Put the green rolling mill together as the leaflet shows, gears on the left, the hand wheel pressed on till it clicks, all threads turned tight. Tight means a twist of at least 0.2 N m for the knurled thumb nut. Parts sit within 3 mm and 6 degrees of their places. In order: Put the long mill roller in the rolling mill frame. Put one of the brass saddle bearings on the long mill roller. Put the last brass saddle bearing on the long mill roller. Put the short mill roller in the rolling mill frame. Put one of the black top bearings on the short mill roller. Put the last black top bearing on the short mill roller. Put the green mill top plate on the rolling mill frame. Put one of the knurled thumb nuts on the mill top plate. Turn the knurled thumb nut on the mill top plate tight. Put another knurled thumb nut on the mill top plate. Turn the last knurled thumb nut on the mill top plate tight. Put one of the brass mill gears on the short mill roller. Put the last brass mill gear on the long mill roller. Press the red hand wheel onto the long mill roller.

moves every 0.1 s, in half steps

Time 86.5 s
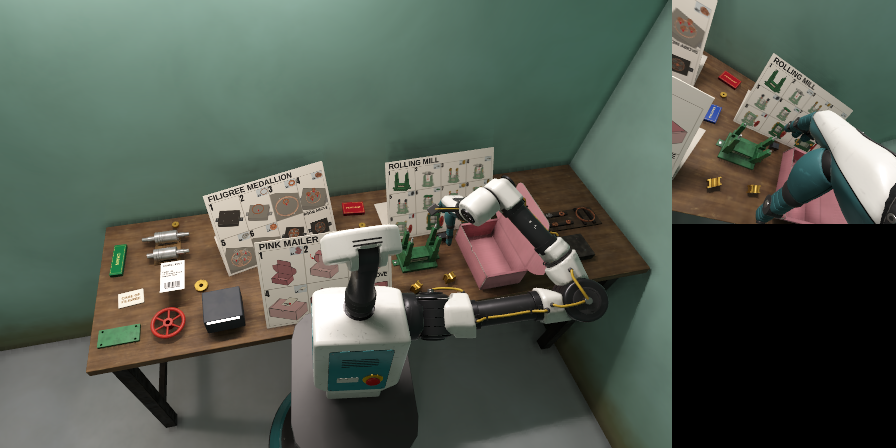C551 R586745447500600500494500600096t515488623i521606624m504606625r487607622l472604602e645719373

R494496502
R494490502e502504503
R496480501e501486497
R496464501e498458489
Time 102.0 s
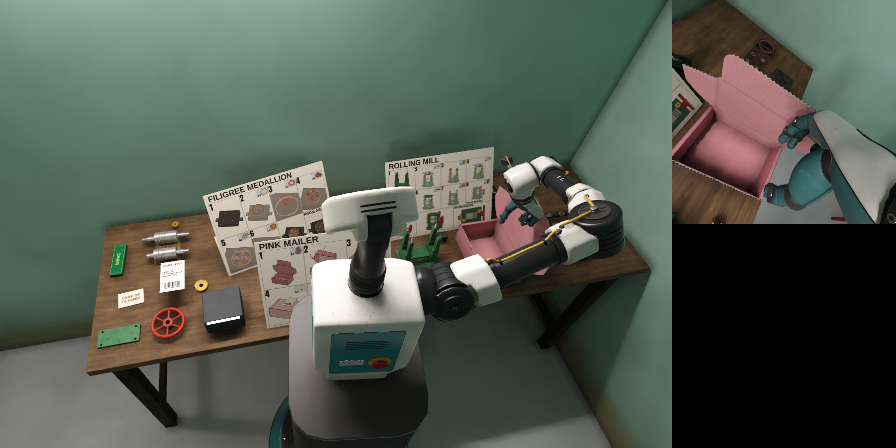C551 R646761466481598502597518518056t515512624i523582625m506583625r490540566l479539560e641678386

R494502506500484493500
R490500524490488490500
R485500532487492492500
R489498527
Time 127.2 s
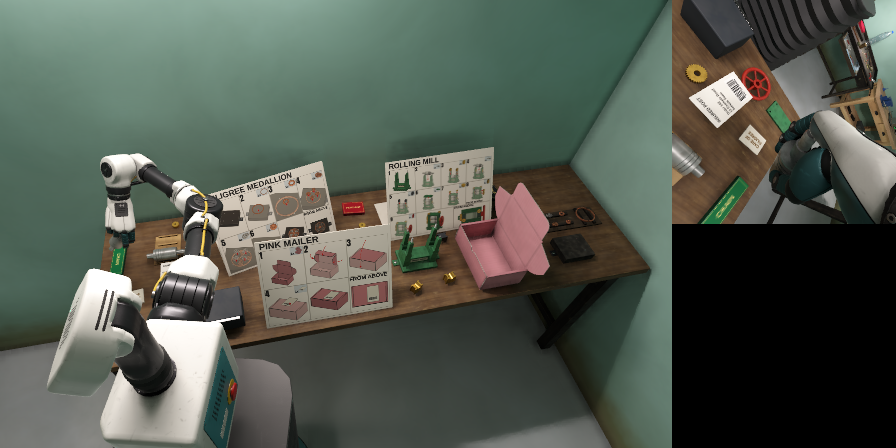C551 R350774454466594506532518407026t516528623i523565624m508574625r490543556l478542550e420727434

B474494501
R504490495 B470493501
Rt501528490i499495499m498476489 B467493500
B465492500
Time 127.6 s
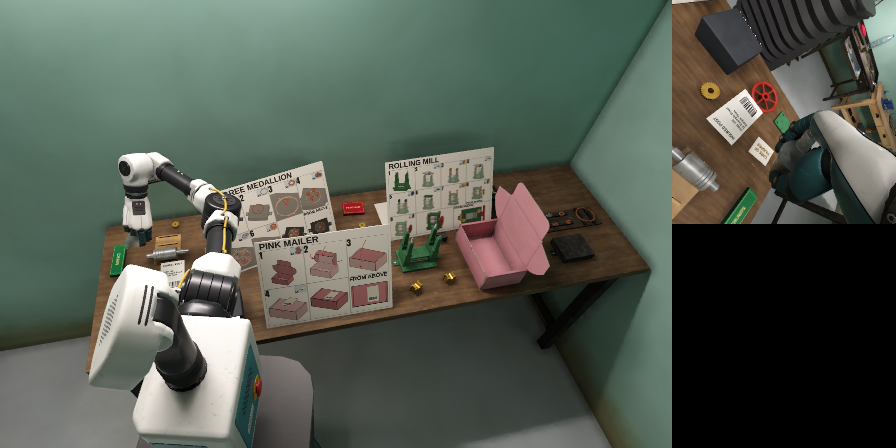C551 R362774456466594506533518407026t516528623i523565624m508574625r490543556l478542550e432727436

B461491500
B459491500
B456490500
B454489501
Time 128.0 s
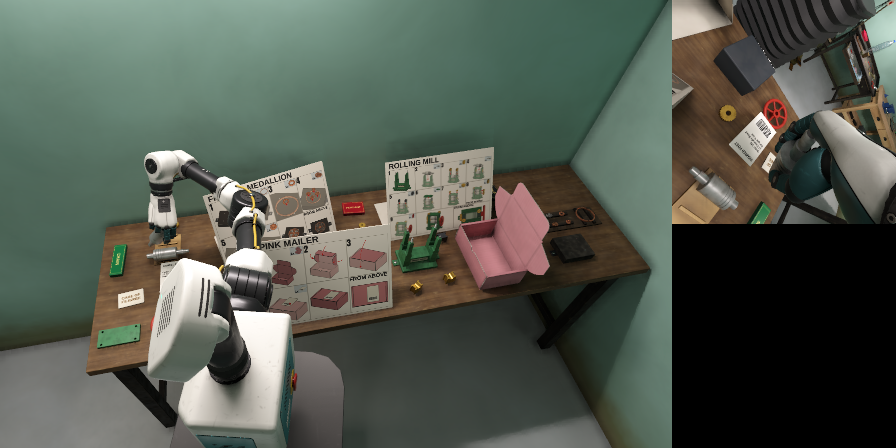C551 R380774459466594506533518407026t516528624i523565624m508574625r490543556l478542550e449727439

B451489501
B449489501
B447488500
B444487500
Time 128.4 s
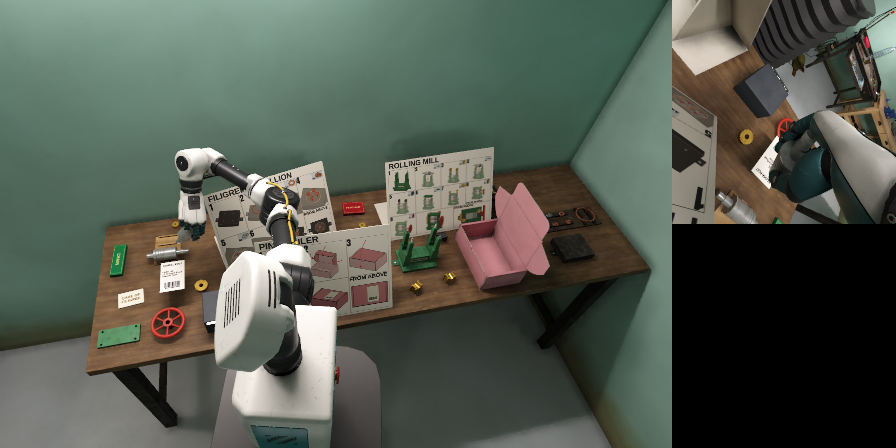C551 R401774463466594506533518407026t516528624i523565624m508574625r490543556l478542550e470727443

B443487500
B441487501
B441487501
B439486501
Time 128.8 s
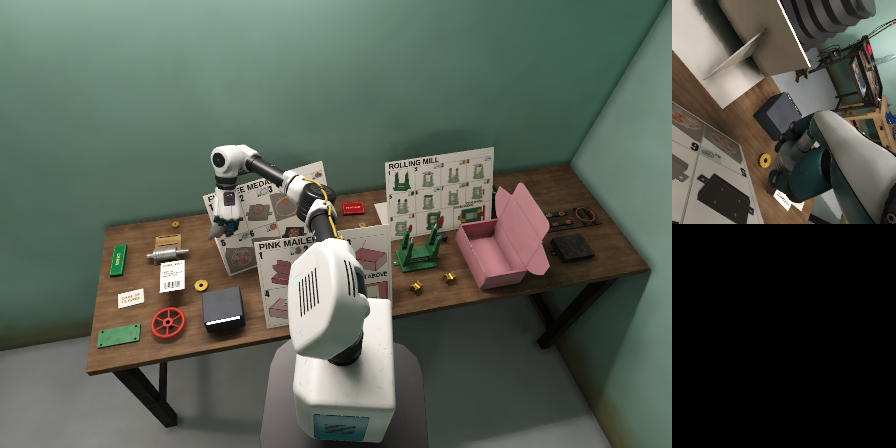C551 R426774467466594506533518407026t516528624i523565624m508574625r490543556l478542550e494727447

B438486500
Ri500495499m497476488 B437486500
B436485500
B436485501
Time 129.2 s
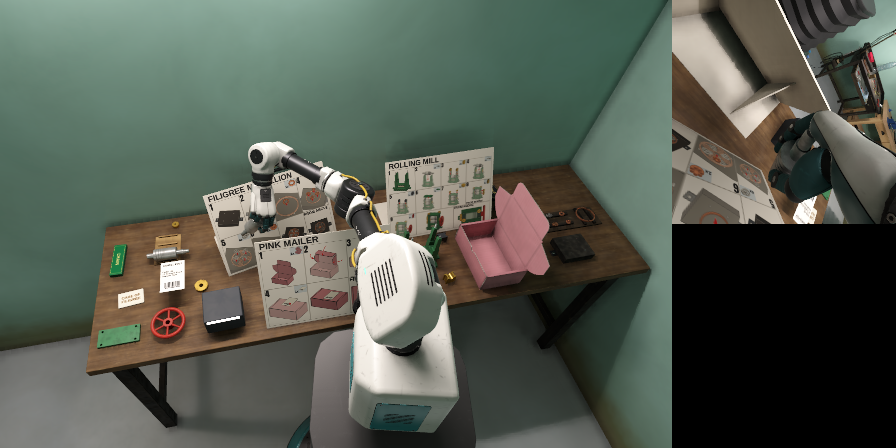C551 R453774472465594506533518407026t517528624i524564624m506574625r490543556l478542550e521727452

B437486501
B435486501
B436485500
B437485500
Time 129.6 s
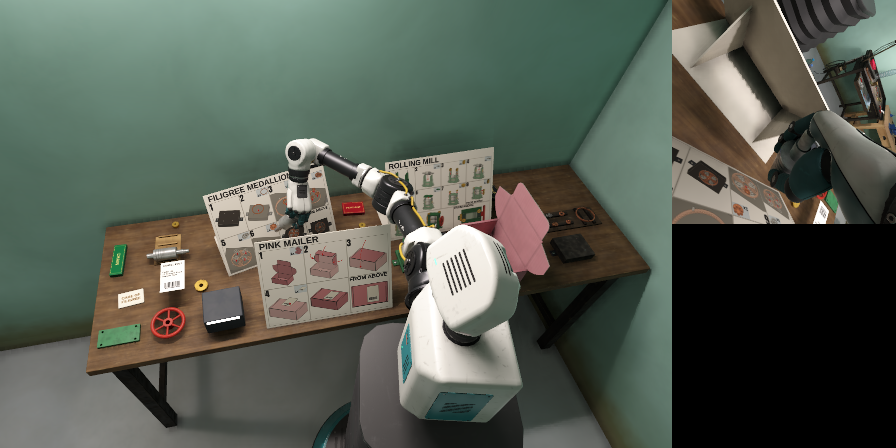C551 R480774477465594506533518407025t517529624i524564624m506574625r490543556l478542550e548727457

B438486501
B438486501
B439486500
B441487500
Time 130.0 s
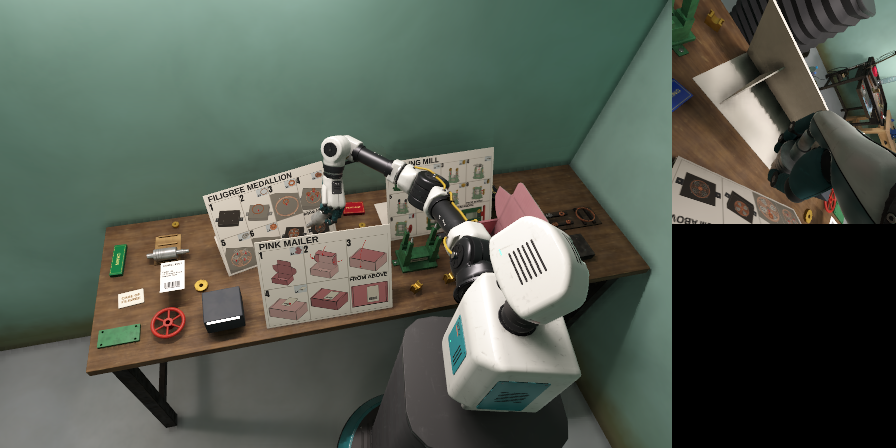C551 R505774481465594506533518408025t517529624i524564624m506574625r490543556l478542550e573727462

Rt498527489i499497499 B442487501
B445488501
B446488501
B447488500
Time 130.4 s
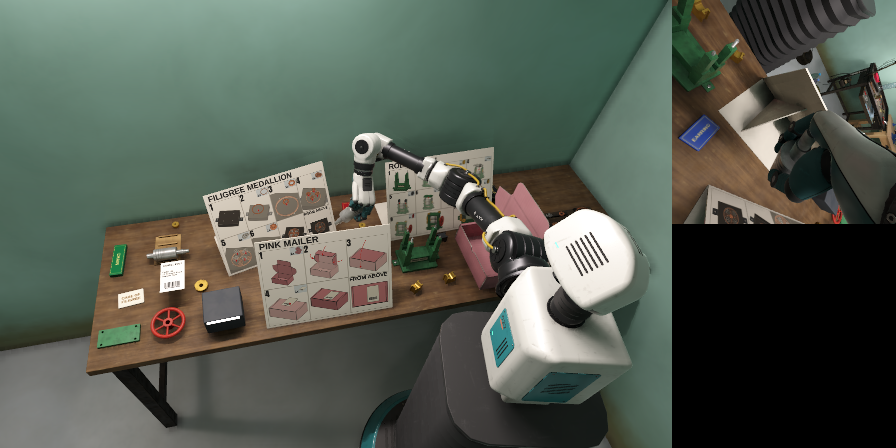C551 R528774485465594506534518408025t517529624i524564624m506574625r490543556l478542550e597727466

B450488500
B452489500
B455490501
B457490501
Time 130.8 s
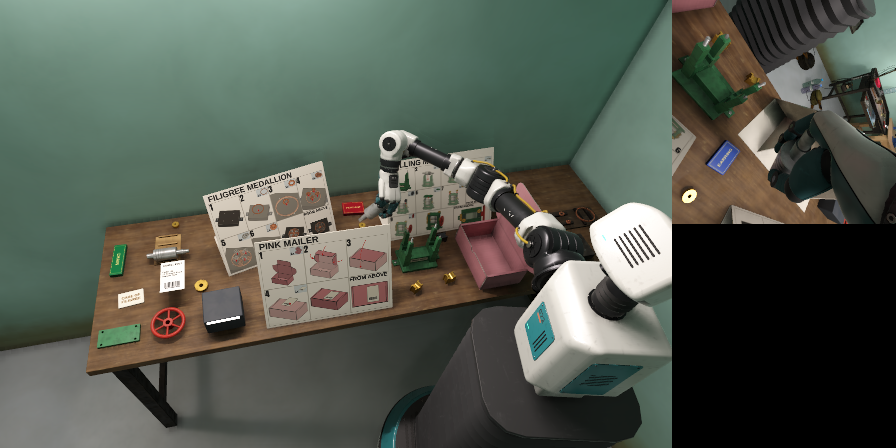C551 R546774489465594506534518408025t517529624i524564624m506574625r490543556l478542550e617727470

B460491500
Rt497527489 B463492500
B466493500
B469493501
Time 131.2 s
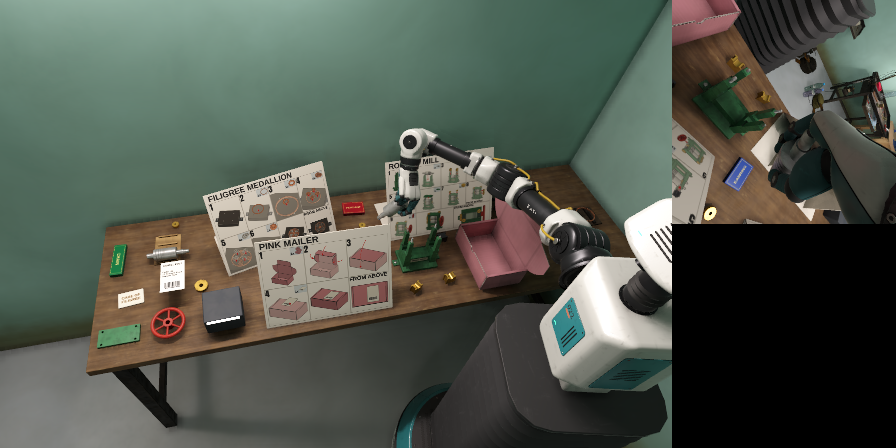C551 R564774492465594506534518408025t517529624i524564624m506574625r490543556l478542550e633727473

B473494500
B476494500
B479495500
B483496501
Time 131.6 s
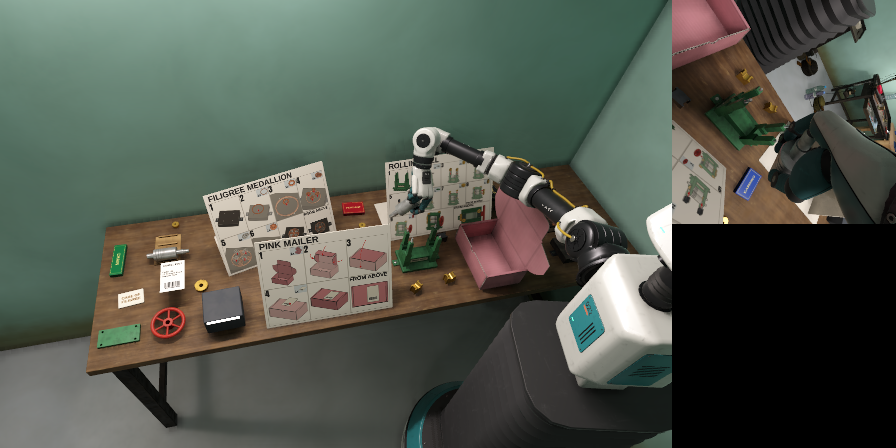C551 R574774494465594506534518408025t517529624i524564624m506574625r490543556l478542550e644727475

B486497500
Rt496527489 B490498500
B493499500
hold
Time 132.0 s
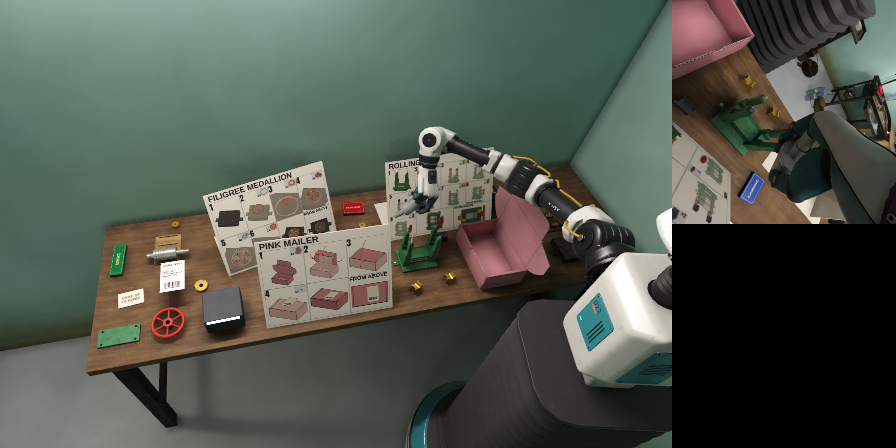C551 R577774494465594506534518408026t516529624i524564624m506574625r490543556l478542550e648727476

hold
hold
R509494477497504495500
R517496457492510488500
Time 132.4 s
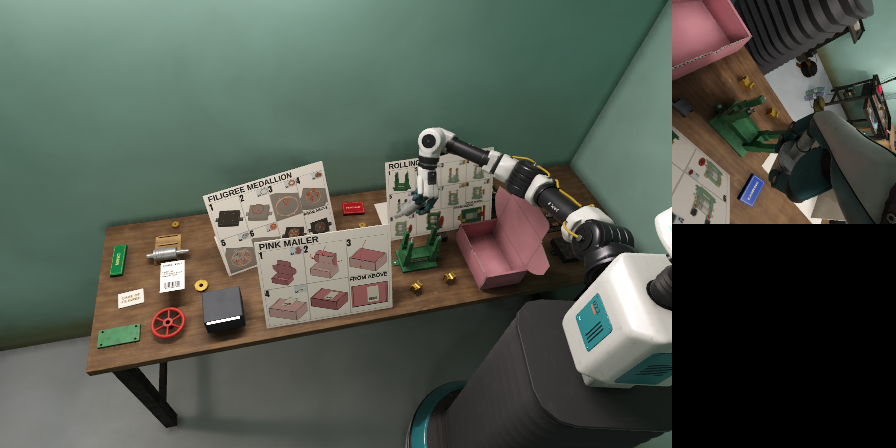C551 R578775492468595505533516407026t516528624i524564624m506574625r490543556l478542550e649727476

R525498440486514483500
R526500434485514481500
R523510438486514483500
R521518445488512486500
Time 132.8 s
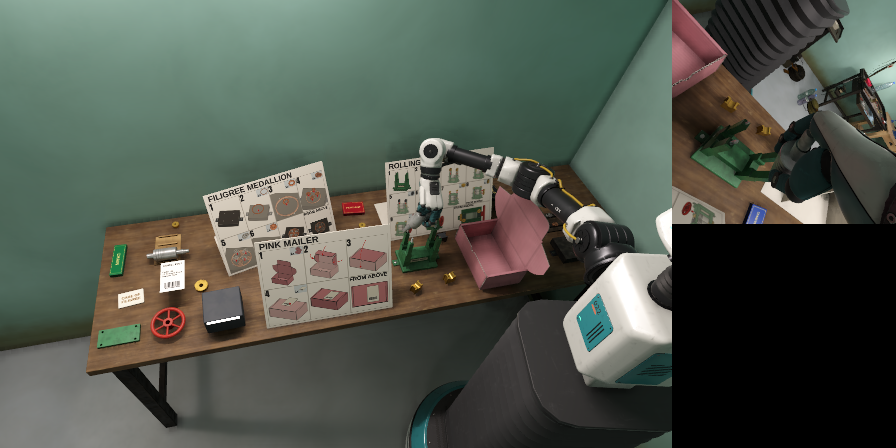C551 R582777481480598500525505403025t516529624i524564624m506573624r490543556l478542550e653728476

R515526458490510490500
R511526471494506494500
R507514486496504498500
R504500492
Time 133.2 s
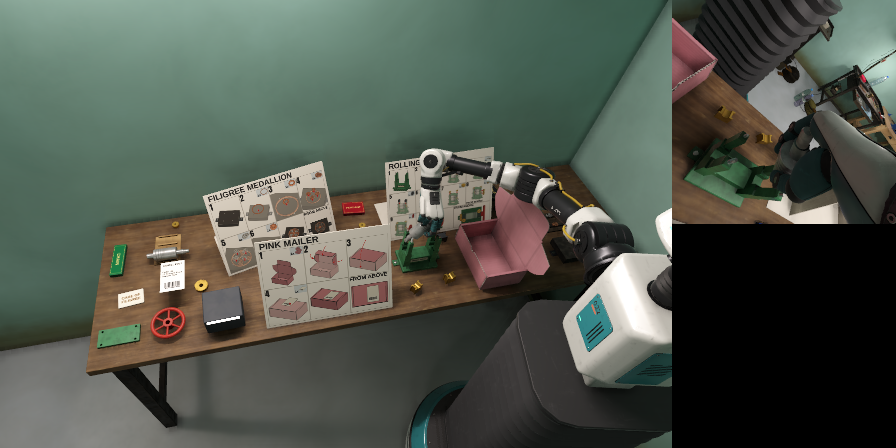C551 R584783476484599497521500402025t514529624i524564624m506574624r490543556l478542550e655731475

hold
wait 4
R503490498
hold
hold
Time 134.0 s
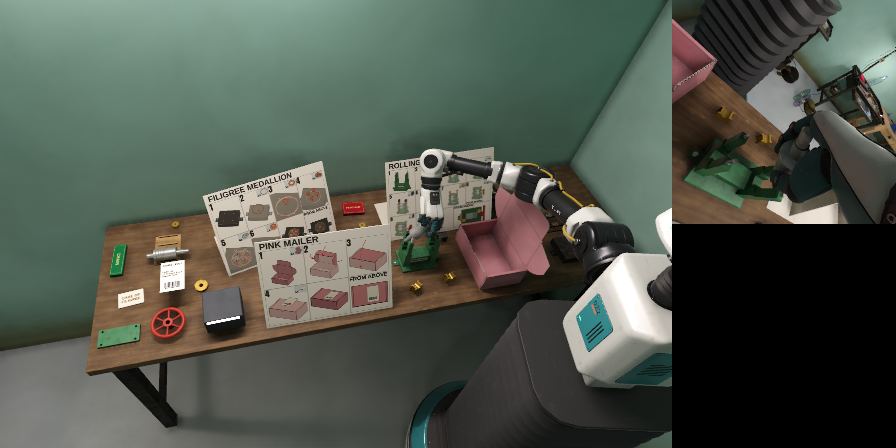C551 R585783476484599497521500402025t514529624i524564624m506574624r490543556l478542550e655730475

hold
R502460496
R501428494
R493402490497500502500t500527490i499499500m500475488
R487404480495500503500
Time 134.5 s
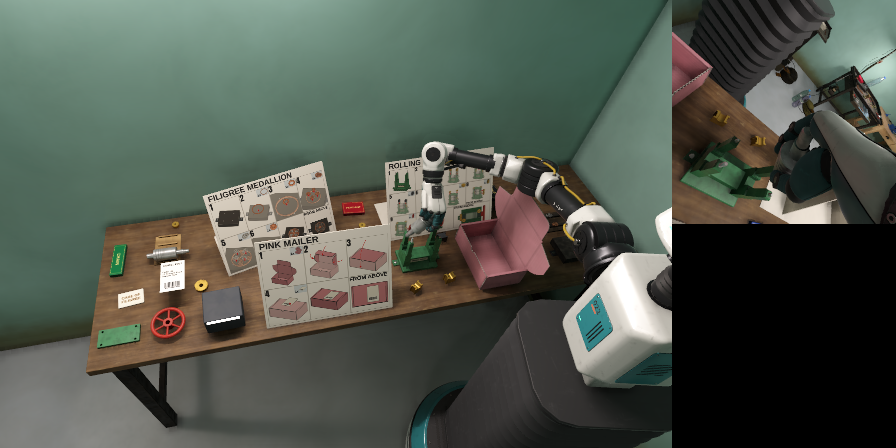C551 R584773476484599496521500402025t515529624i524564624m506574624r490543556l478542550e656724477

R480438456489504505500
R478478432486508507500
R480510424484510508500
R485514435487510506500
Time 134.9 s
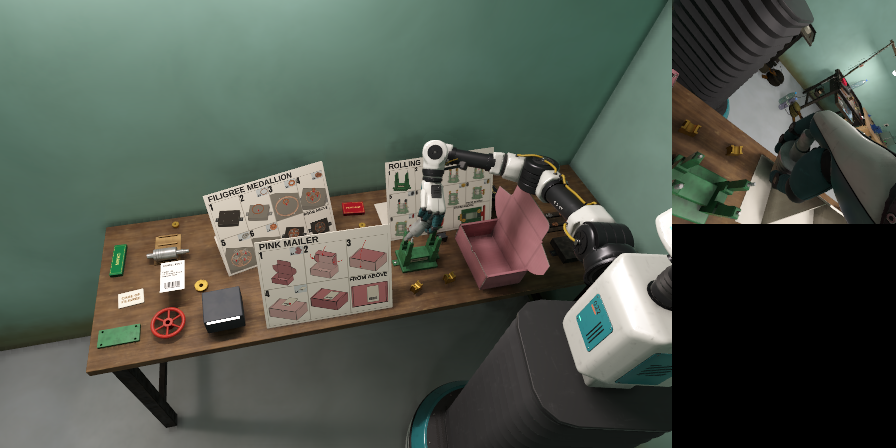C551 R580768465480597489517493402026t515528624i523564625m508573624r490543556l478542550e656724478

R492508460
R498498482
R499492496499500503500
Rt501528489i500498499
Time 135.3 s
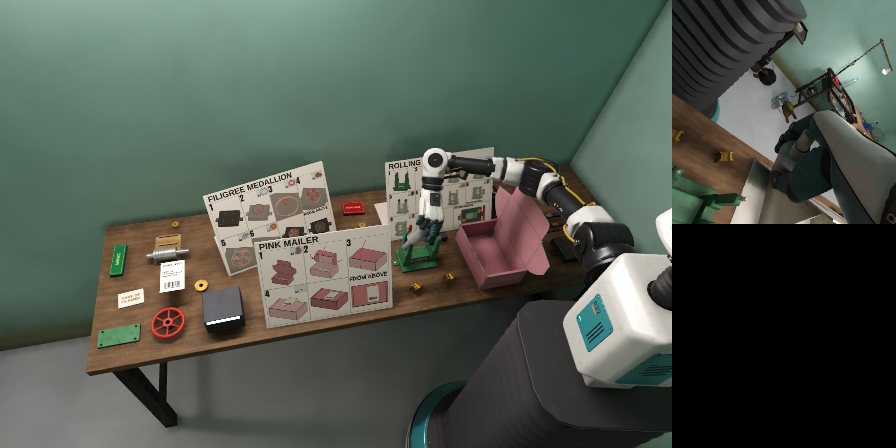C551 R579770460479597487515490402026t515528624i523564625m508573624r490543556l478542550e657726477

hold
B500501497
B501506490
B503512479
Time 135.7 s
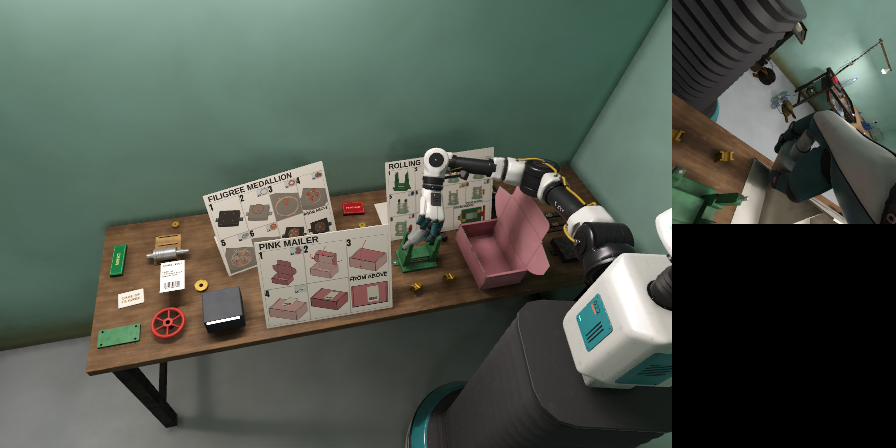C551 R580770461479597487514489401026t516528624i524564624m508573624r490543556l478542550e658726476

R503490493 B505519467
B507525456
B508531446
B510535438
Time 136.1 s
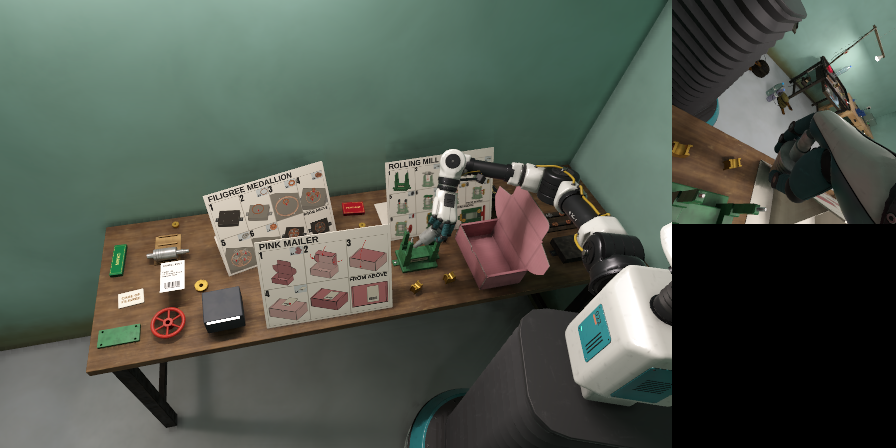C551 R590770460477597490502490401026t516528624i524564624m508573624r490543556l478542550e670725466

B512539430
B513541425
B513544420
B514544420
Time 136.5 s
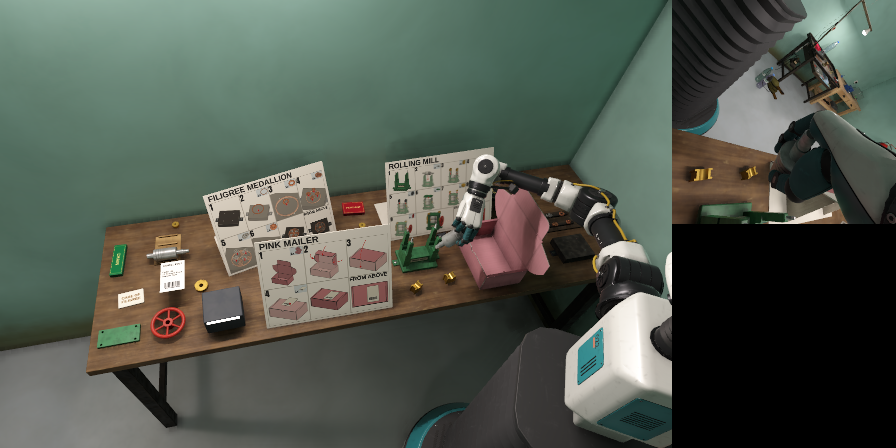C551 R608770456475597495480490402026t516528624i524564624m508573624r490543556l478542550e688725446

B514546418
B514545420
B513542424
B512540428
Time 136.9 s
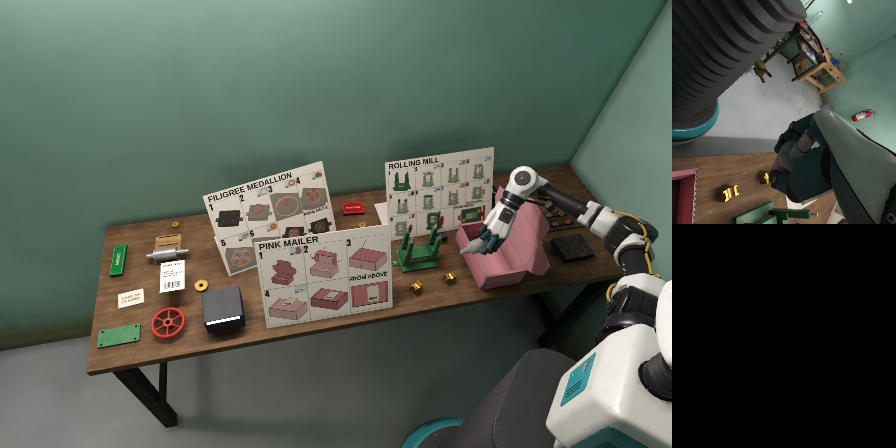C551 R627769447475597501458490410026t516528624i524564624m508573624r490543556l478542550e701725419

B511536435
B509532442
B508526452
B505520464
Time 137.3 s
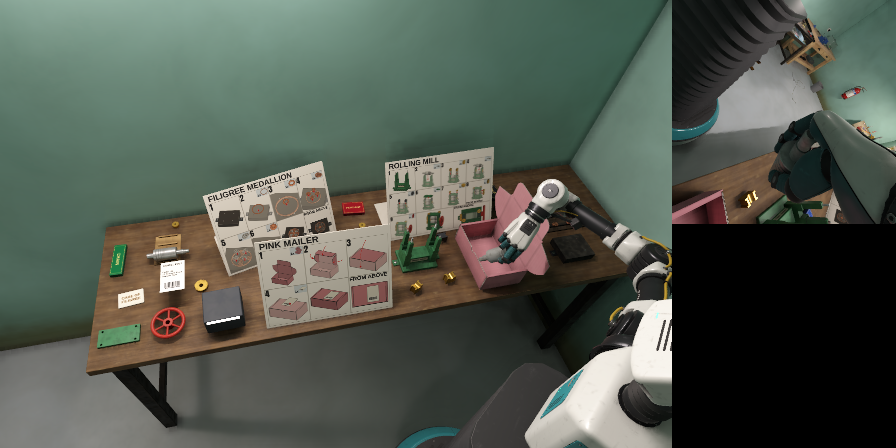C551 R638770439475597505444490418026t516528624i524564624m508573624r490543556l478542550e707725398

B504515474
Rt501528489i500499500 B502508486
hold
hold
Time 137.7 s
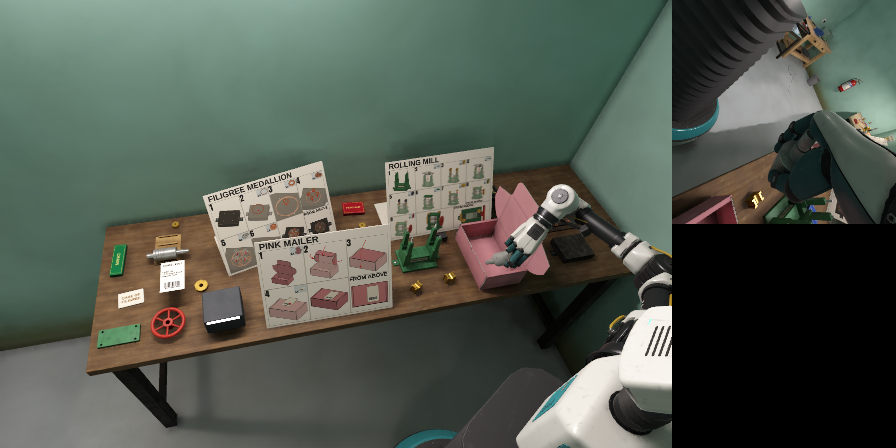C551 R641770436476597506440490421026t517528624i524565624m508573624r490543556l478542550e708725392

hold
hold
hold
R471508489508504502500t498531487i499495499m497473488
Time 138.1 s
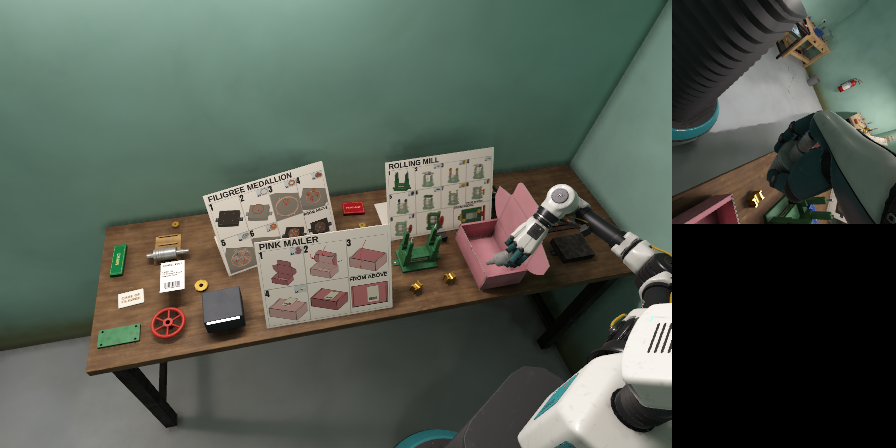C551 R641770436476597506440490421026t518528624i524565625m508573624r490543556l478542550e708725392

R444528485517510503500t498533487i499493499m497471487
R420548482525514505500
R411558483529516507500
R413570486531518513500t498534486i499496499
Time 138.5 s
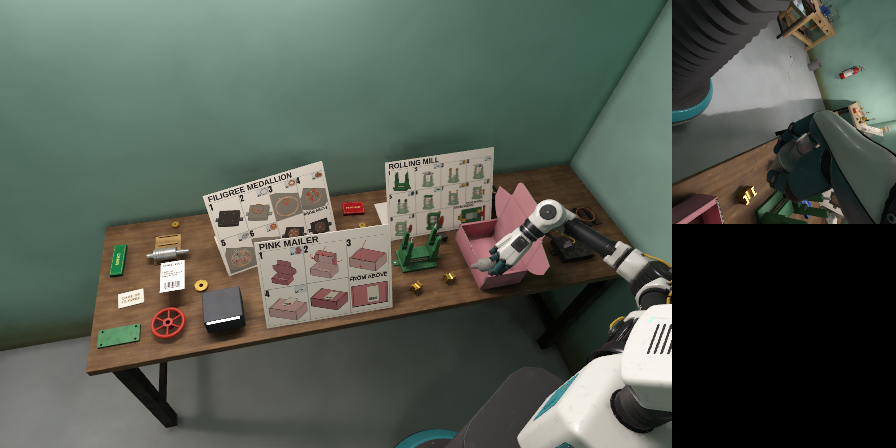C551 R629779434475595521434499425024t518527624i524562625m513570624r490543556l478542550e707732389

R420580492530520519500
R432588500526520524500
R441594509525518529500
R447598511525518529500
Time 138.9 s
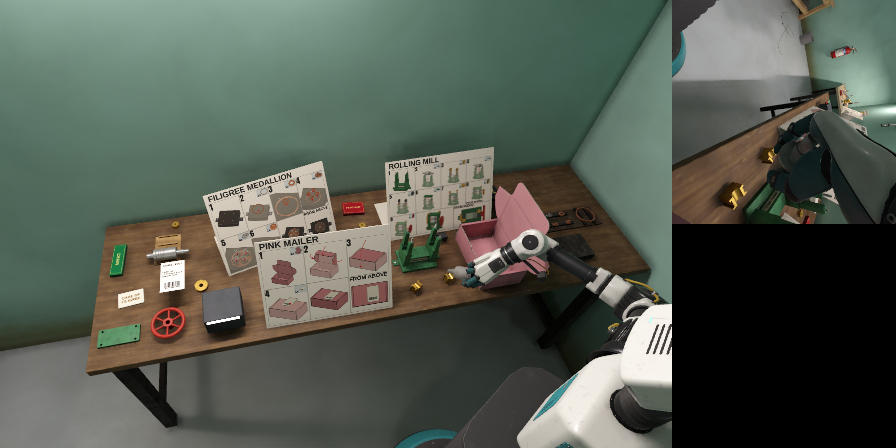C551 R615796435466585540425501434024t518527624i524563625m513570624r490543556l478542550e702750381

R449596510525518529500
R448586509522518526500t499535486i500497499
R451578506521516524500
R458560506520514518500
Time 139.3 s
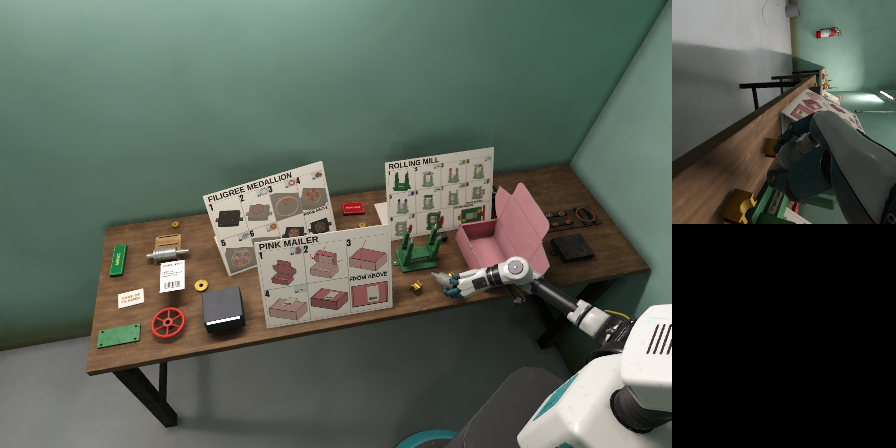C551 R605814438458572555418496443024t518527624i525563625m513571624r490543556l478542550e692766369

R468548502515510514500
R481524501510506508500
hold
hold
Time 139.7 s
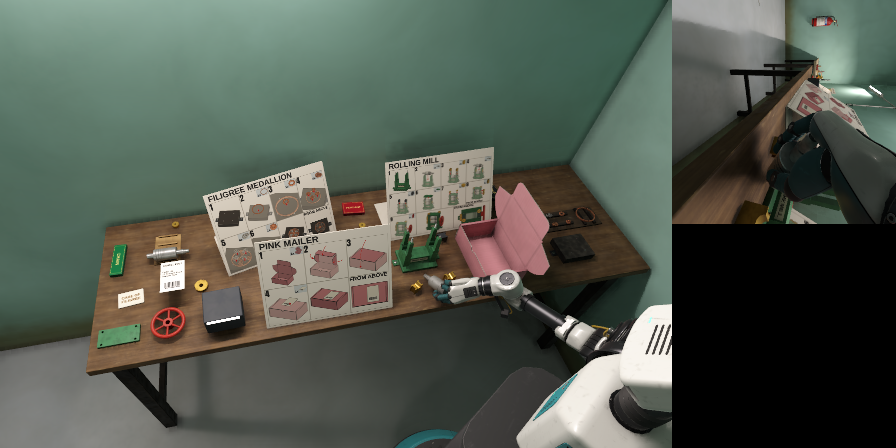C551 R601822439457566561415494447024t519527624i525563625m513571624r490543556l478542550e685772364

hold
hold
hold
R499490498
Rt499534485m492473488
